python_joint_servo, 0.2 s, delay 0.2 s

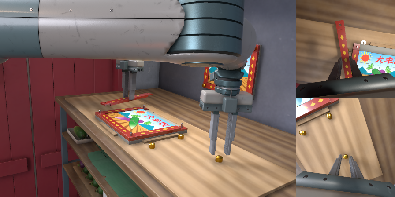R joints 94 40 -103 84 -86 79 -20, 688 -285 44, 0 0 -100, 89 -45 0, 30. L joints 103 40 -112 97 99 -76 75, 637 248 79, 0 0 -100, 37 -93 0, 29. Torso joints 633. Base. Camera 190 -777 350, 46 86 -24, 89 -46 4
right.servo_j([1.637, 0.694, -1.801, 1.461, -1.502, 1.387, -0.350])
right.gripper.move(0.030)
left.servo_j([1.806, 0.696, -1.953, 1.684, 1.724, -1.326, 1.314])
left.gripper.move(0.029)
torso.move(0.633)
base.move(0.000, 0.000, 0.000)

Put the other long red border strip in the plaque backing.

right.servo_j([1.638, 0.695, -1.801, 1.464, -1.502, 1.386, -0.349])
left.servo_j([1.788, 0.441, -1.957, 1.484, 1.792, -1.299, 2.121])
left.gripper.move(0.000)
